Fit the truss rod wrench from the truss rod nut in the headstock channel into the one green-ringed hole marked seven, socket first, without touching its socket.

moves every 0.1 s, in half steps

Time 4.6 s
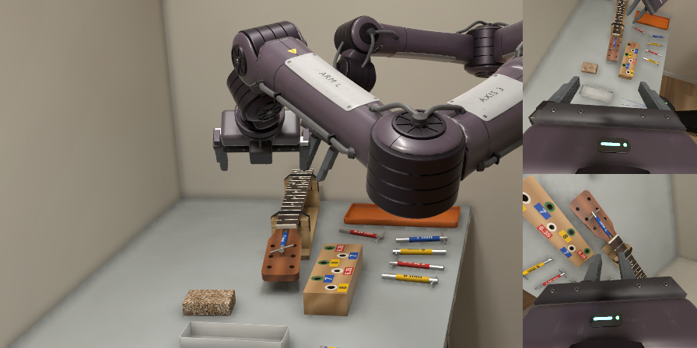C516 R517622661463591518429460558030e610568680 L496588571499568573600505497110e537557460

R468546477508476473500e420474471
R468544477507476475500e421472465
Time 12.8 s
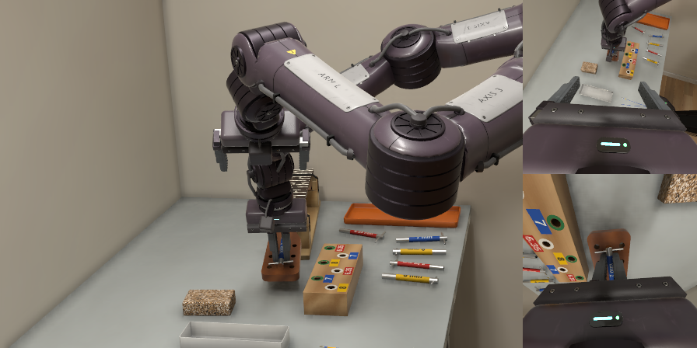C516 R500657644504595531401500511010e564559630 L496588571499568573600504497110e537557460

hold
hold
R506498501500500500497
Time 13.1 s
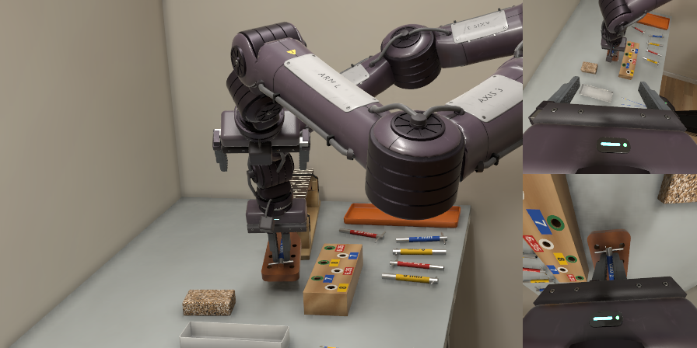C516 R500657644504595531401500511010e564559630 L496588571499568573600504497110e537557460

hold
hold
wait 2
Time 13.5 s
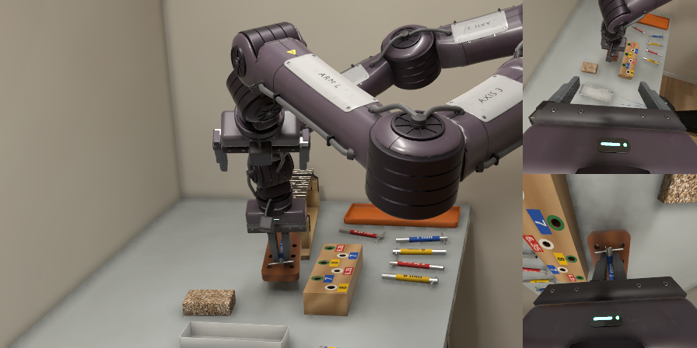C516 R500657644504595531401500511010e564559630 L496588571499568573600505497110e537557460

R508498502
hold
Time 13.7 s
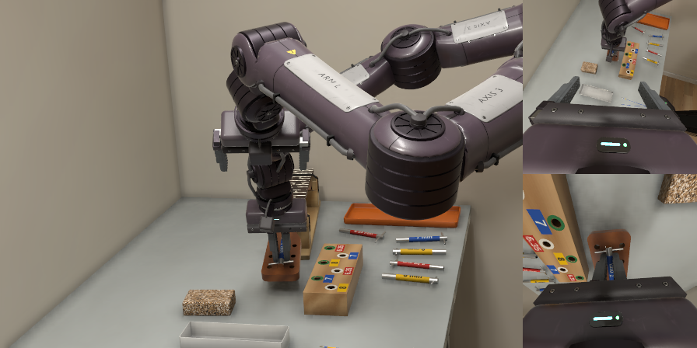C516 R500657644504595531401500511010e564559630 L496588571499568573600504497110e537557460

hold
R508492502500500502500
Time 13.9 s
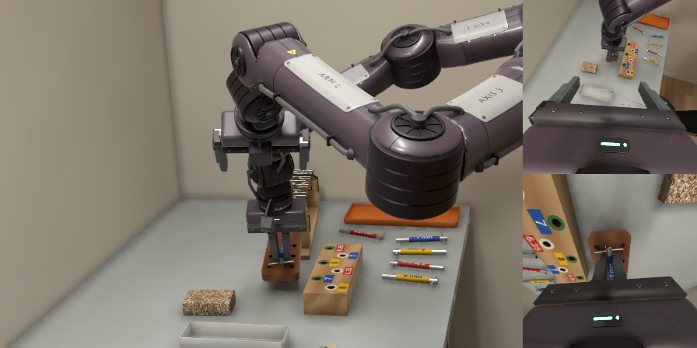C516 R500657644504595531401500511010e564559630 L496588571499568573600504497110e537557460

R508488502496500501500
R506480499487500501500
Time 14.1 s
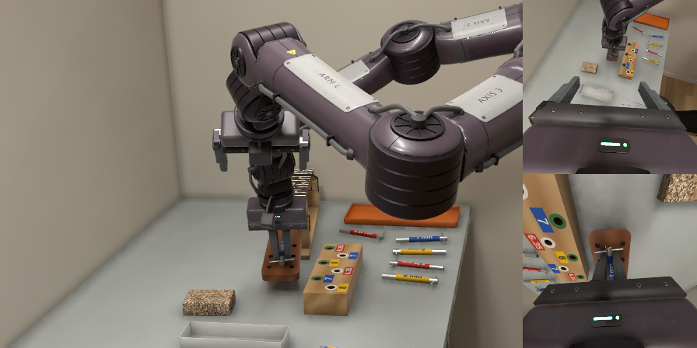C516 R501656644503596528401500511010e565558633 L496588571500568573600504497110e537557460

R505470495479500502500
R504464493473502505500
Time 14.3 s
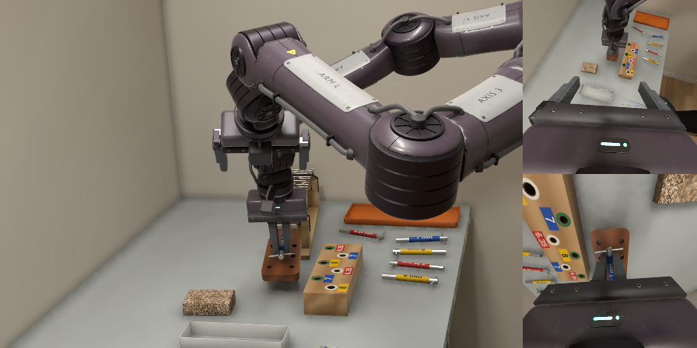C516 R501652643502598520401500511010e566555638 L496588571500568573600504496110e537557460

R504466491473500505500e510470541
R505474495479500502500
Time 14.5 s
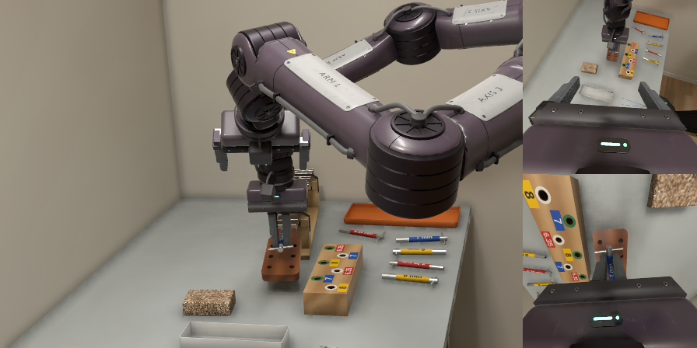C516 R500649642501599510401500511010e568551644 L496588571499568573600505496110e537557460

R503482496485500501500
R503490496
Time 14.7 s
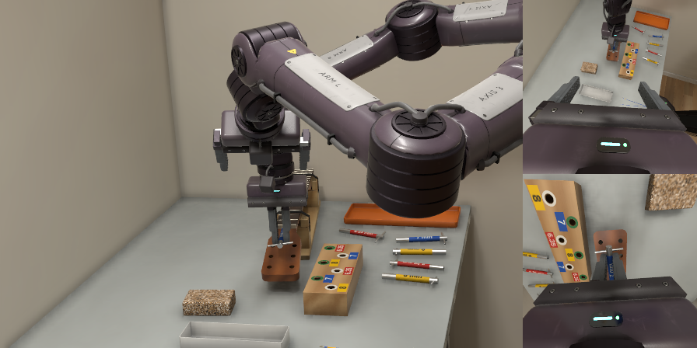C516 R500648642500600506401500512010e569550646 L496588571499568573600505497110e537557460

R504494499
hold
hold
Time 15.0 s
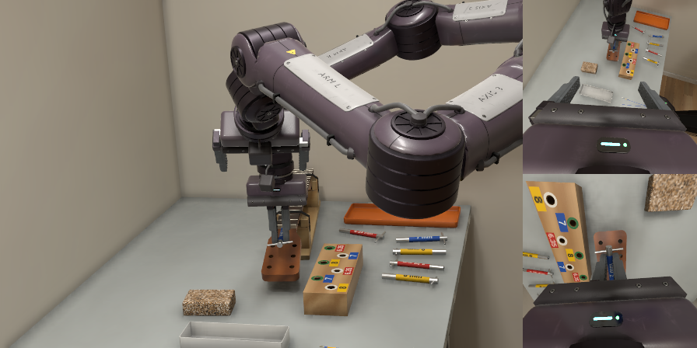C516 R500647642501600506401500512010e569549646 L496588571499568573600504497110e537557460

hold
hold
R504498503
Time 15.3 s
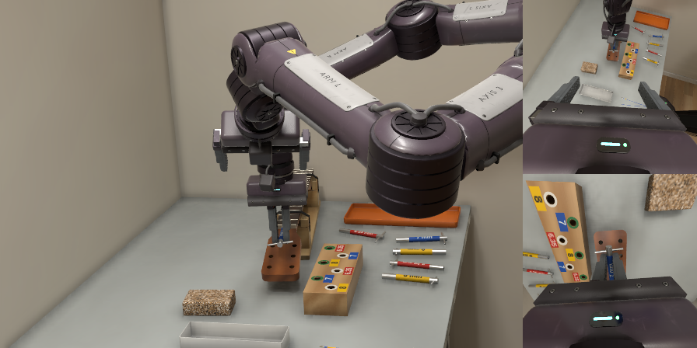C516 R500647642501600506401500512010e569549646 L496588571499568573600504497110e537557460

hold
hold
hold
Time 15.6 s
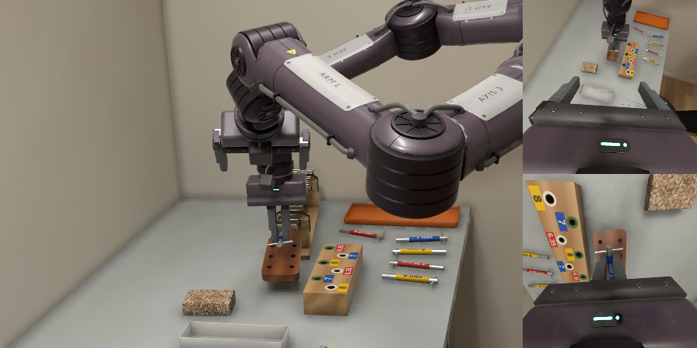C516 R500647642501600506401500512010e569549646 L496588571499568573600504497110e537557460

R503492496494506507500
R499486494489512514500
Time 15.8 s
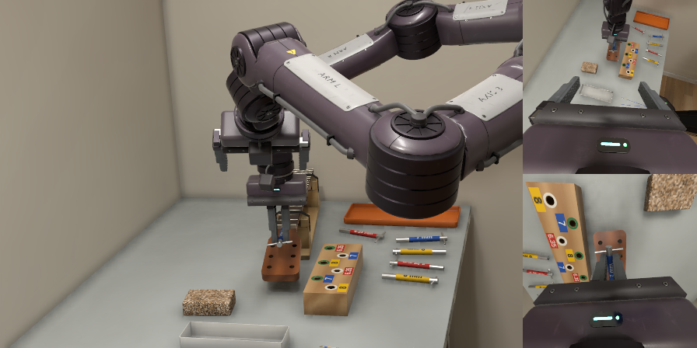C516 R500647642499600504401498513010e570549648 L495588571500568573600504497110e537557460

R496478491484516519500
R497474485481520523500
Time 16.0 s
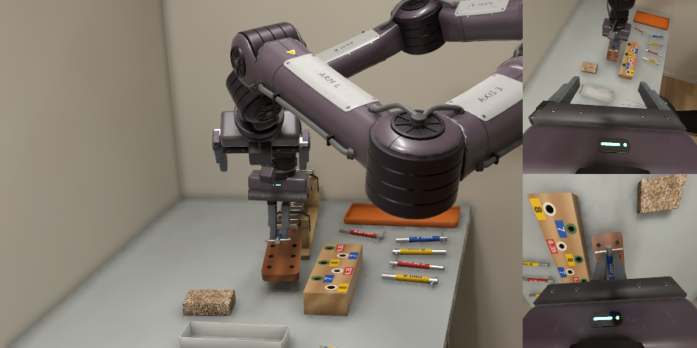C516 R499645641492600499402492520010e574548655 L496588571500568573600504496110e537557460

R497470483481522525500
R500470482481522525500
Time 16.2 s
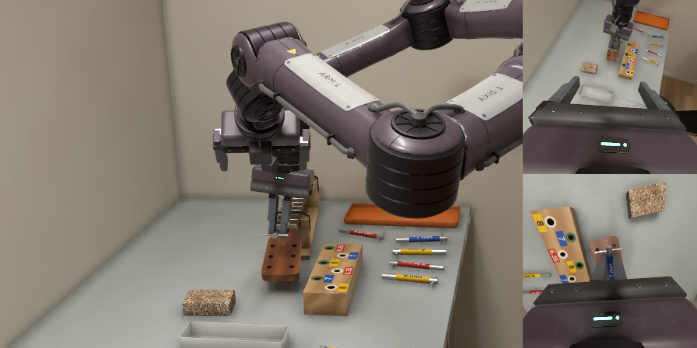C516 R499642639482598493405485529010e579548662 L496588571500568573600505496110e537557460

R500472482481522525500
R502474482481522525500
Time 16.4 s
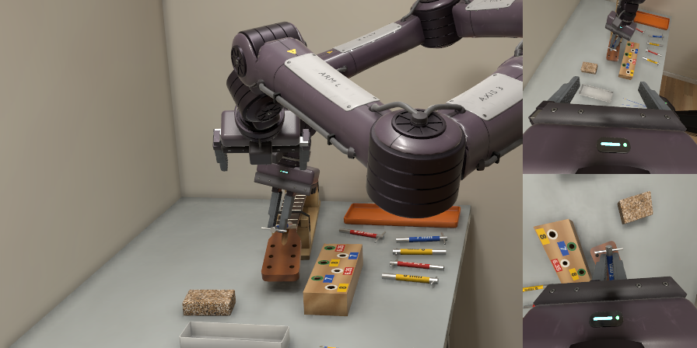C516 R498639637472595487410479538010e585549668 L496588571499568573600505497110e537557460

R504474482481522525500
R506474481479522524500
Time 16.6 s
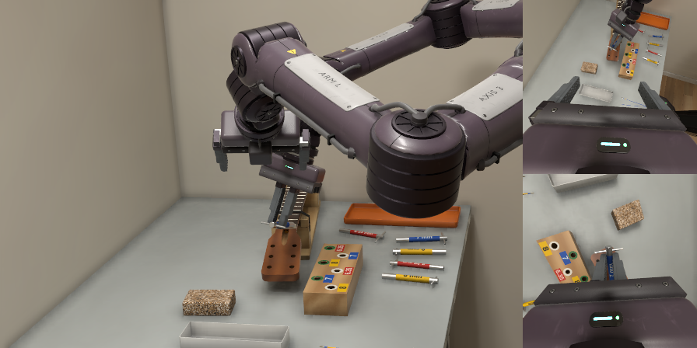C516 R499636635463591484416474547010e591551673 L496588571499568573600504497110e537557460

R508476481478522526500
R510478482481520525500
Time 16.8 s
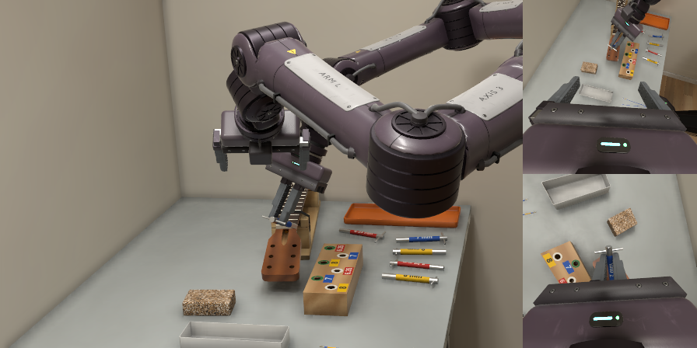C516 R499634632452586480423470556010e598553677 L496588571500568573600504496110e537557460

R510480482481520525500
R510480482481522525500
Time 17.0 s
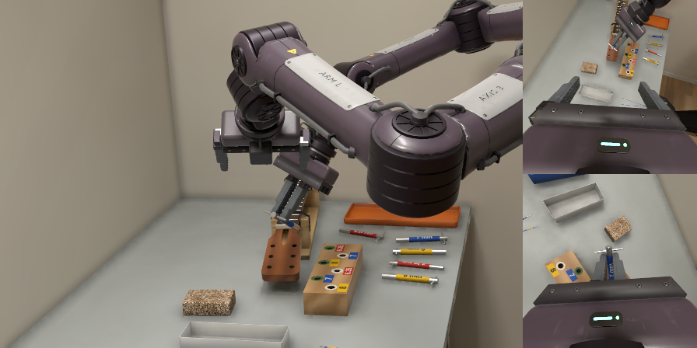C516 R500631630443579478430468564010e604555680 L496588571500568573600504496110e537557460

R514484482481522525500
R513484484481522525500
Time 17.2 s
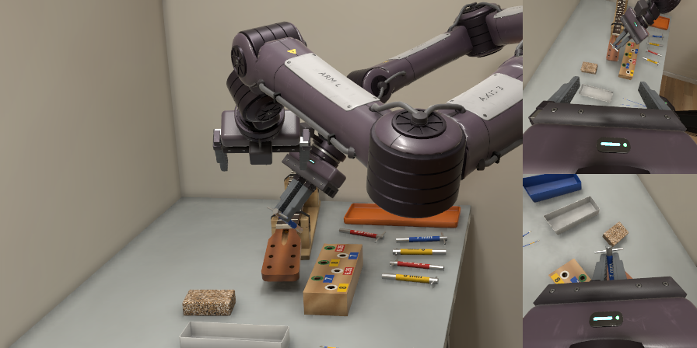C516 R501630628434572478439467572010e609558682 L496588571500568573600504496110e537557460

R515488485481522525500
R517490485480522527500
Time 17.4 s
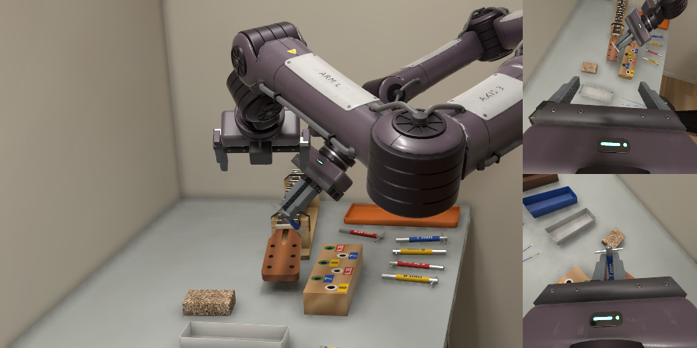C516 R502628627426564479449467580010e614561683 L496588571499568573600504496110e537557460

R519494488480522527500
R519496490481520525500
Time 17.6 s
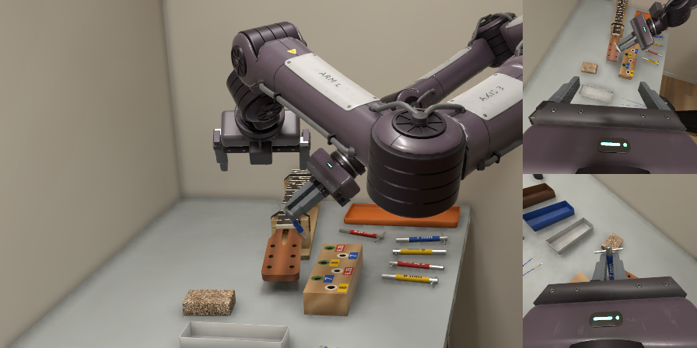C516 R504628625419555481459469586010e619564683 L496588571499568573600505496110e537557460

R518498491481520525500
R520500492480522527500
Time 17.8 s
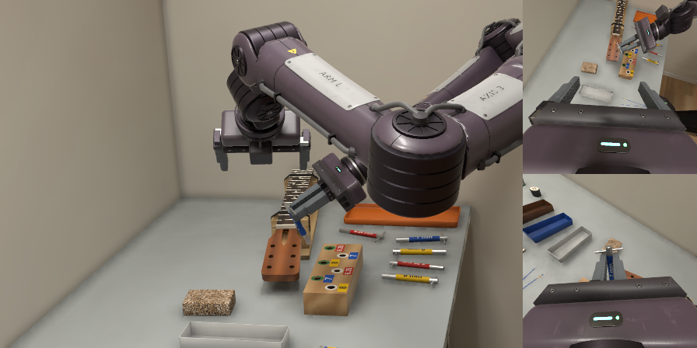C516 R506628624413546484468473591010e622567683 L496588571499568573600505497110e537557460

R522504494480524527500
R521508496481522525500
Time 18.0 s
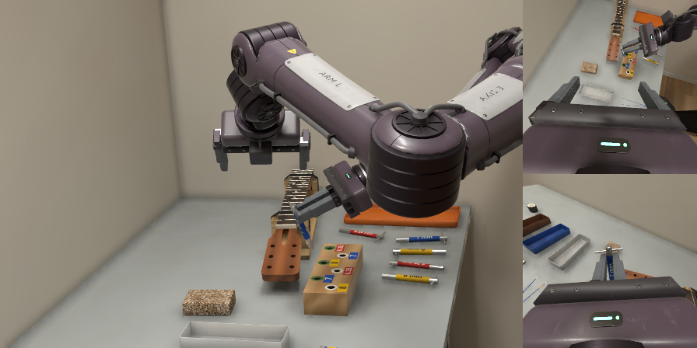C516 R508628624408536488479477595010e623572682 L496588571499568573600505497110e537557460

R520512500481522525500
R520514502482522527500
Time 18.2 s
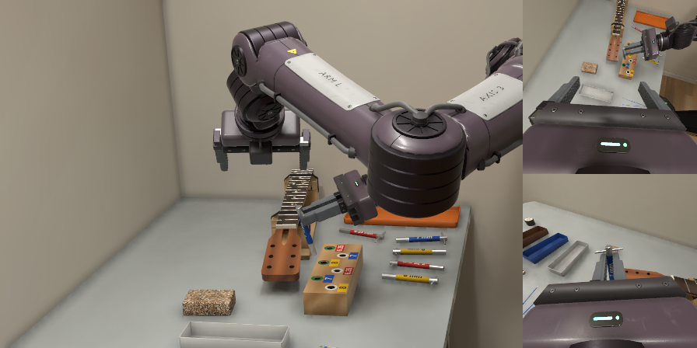C516 R510630624404528494489483598010e624578679 L496588571499568573600505497110e537557460

R522518504482522527500
R521518506481522525500e488558461
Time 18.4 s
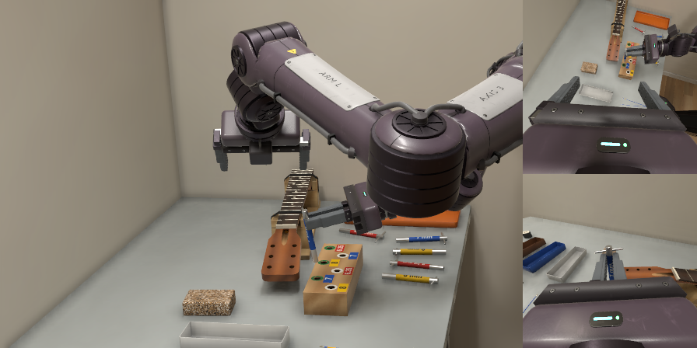C516 R512632624402518500498489599010e623584675 L496588571499568573600505497110e537557460

R517518508483520521500e487548465
R513514507489514516500
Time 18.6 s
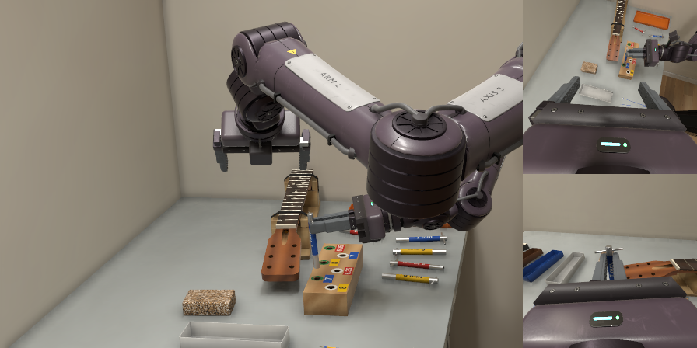C516 R514634625401510507506496600010e622590672 L496588571499568573600504497110e537557460

R509508506494510511500
R505504503496506507500
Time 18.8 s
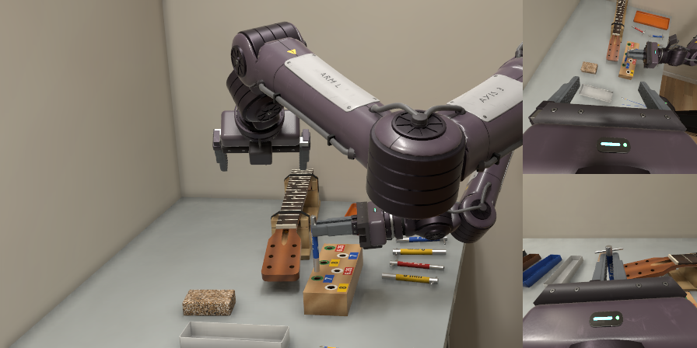C516 R515636626401506510510499599010e622592669 L496588571499568573600504497110e537557460

R504502501497502504500
hold
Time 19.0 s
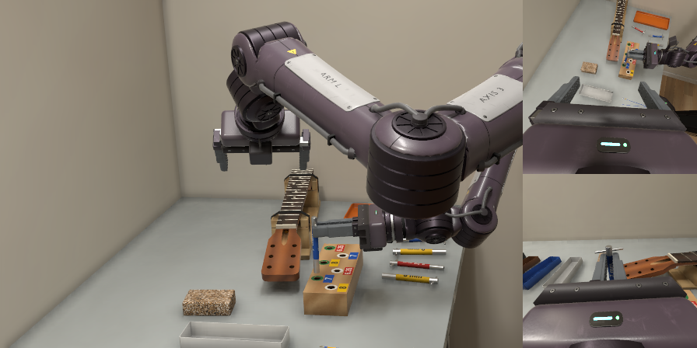C516 R515636626401505511511500599010e622593668 L496588571499568573600505497110e537557460

hold
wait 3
R500498498
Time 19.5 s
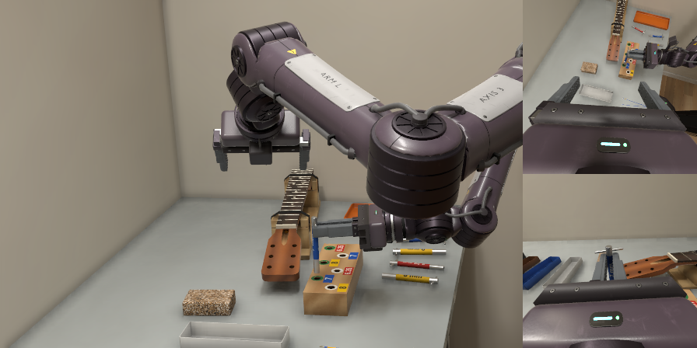C516 R515636626401505511511500599010e622593668 L496588571499568573600504497110e537557460

hold
hold
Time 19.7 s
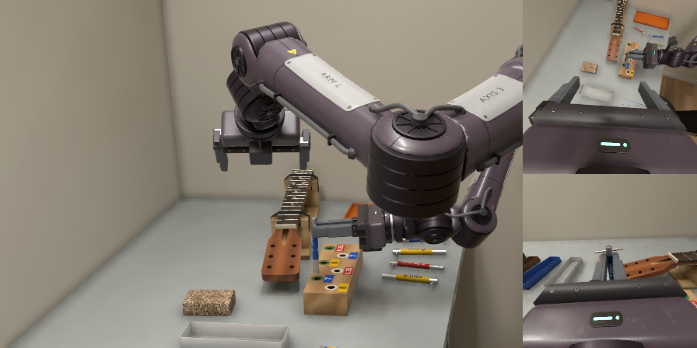C516 R515636626401505511511500599010e622594668 L496588571499568573600504497110e537557460

hold
R502504500
R502510500
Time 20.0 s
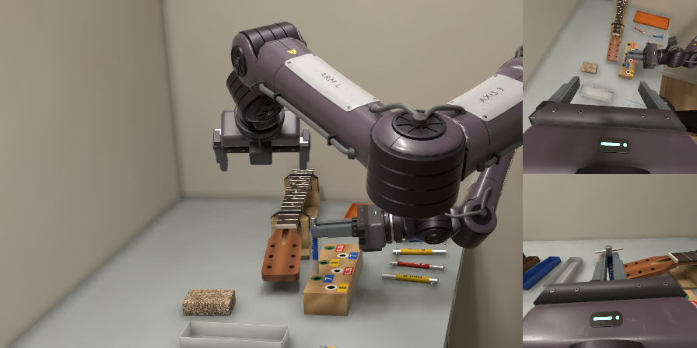C516 R515636626401505511511500599010e622594668 L496588571499568573600505497110e537557460

R504510499
R504508499
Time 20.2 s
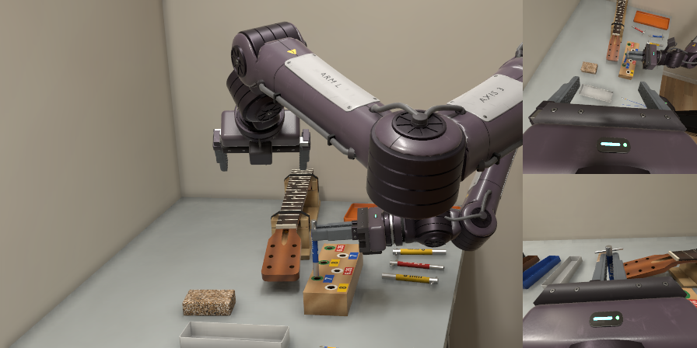C516 R515638626401505511511500599010e622594667 L496588571499568573600504497110e537557460

R502506498
R502506500
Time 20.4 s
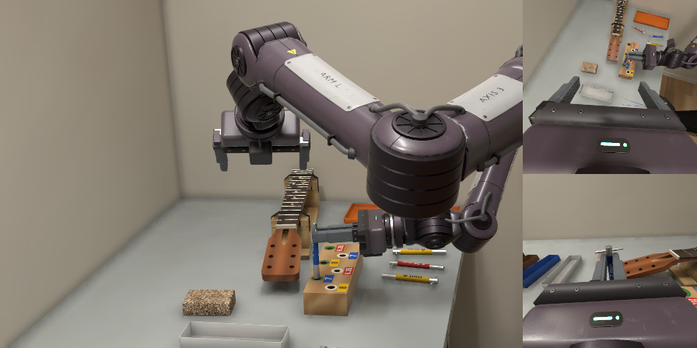C516 R515639625401505511511500599010e621595667 L496588571499568573600505497110e537557460

R502506500
R502506500
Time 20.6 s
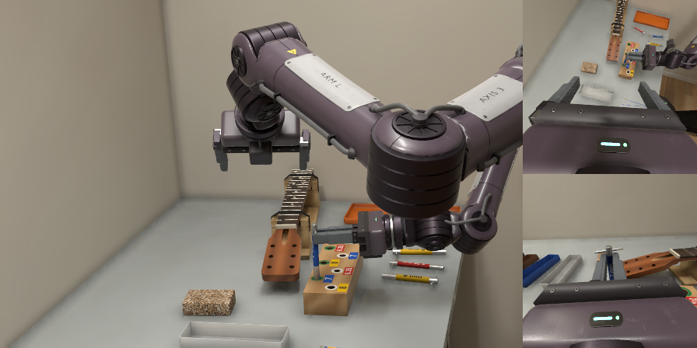C516 R515639625401505511511500599010e621595667 L496588571499568573600505497110e537557460

R502504500
hold
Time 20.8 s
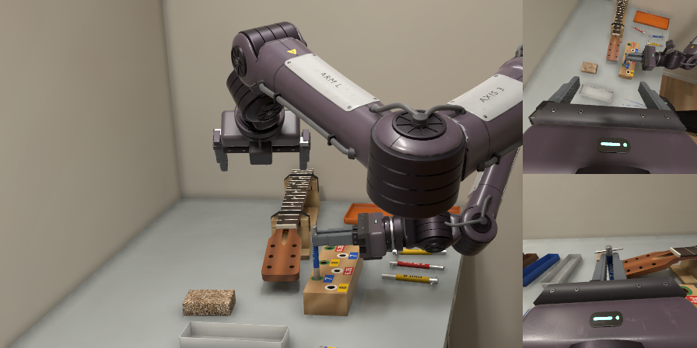C516 R515640625401505511511500599010e621595666 L496588571499568573600505497110e537557460

hold
R502506500
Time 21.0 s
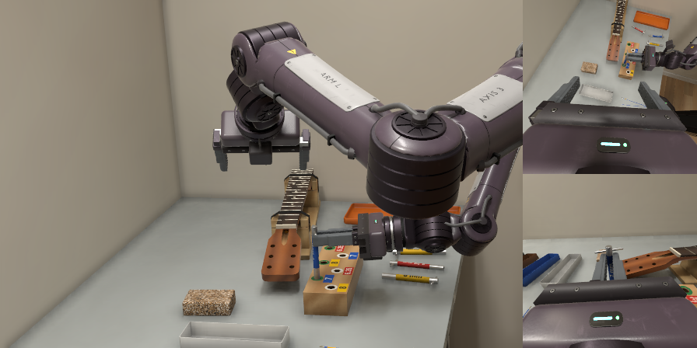C516 R515640625401505511511500599010e621595666 L496588571499568573600504497110e537557460

R502514500
R502518500
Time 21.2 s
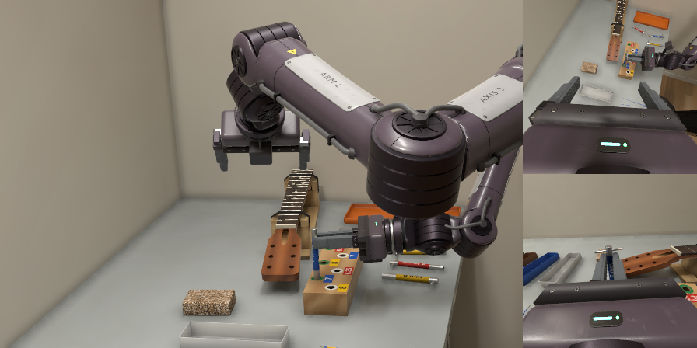C516 R515642626401505511511500599010e621596666 L496588571499568573600505497110e537557460

R502518500
R502518500
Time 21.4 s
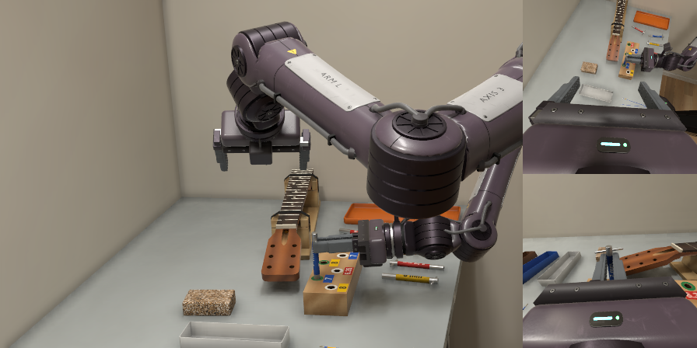C516 R515644626401505511511500599010e621597665 L496588571499568573600505497110e537557460

R502518500
R502514500
